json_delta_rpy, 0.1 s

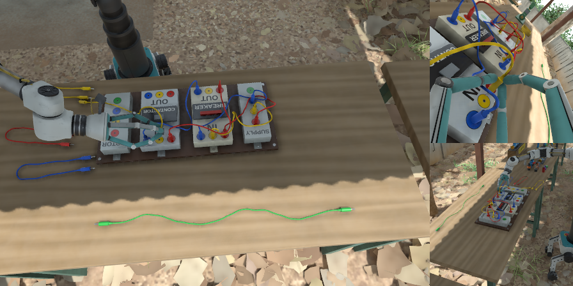R 745 33 99, 22 91 -36, 97 -16 20, 8, tips 0 -14 199, 7 5 198, -6 5 198. Base. Camera 1206 57 876, -42 14 -90, 35 94 -2

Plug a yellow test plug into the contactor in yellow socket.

{"arm": {"grip": 0.00}}
